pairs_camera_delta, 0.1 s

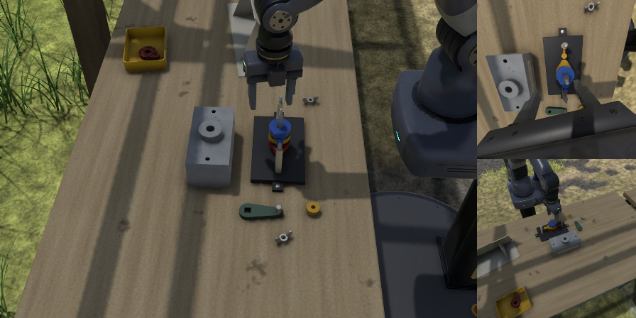R 68 -122 1171, 0 66 75, 98 -14 12, 66. Base. Camera 958, -1 -66 -75

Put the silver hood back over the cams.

position x=-43 y=+9 z=+3 rotation rx=+0.0 ry=-16.2 rz=-18.5 grip=+3 | base forward=+0 left=+0 turn_left=+0.0
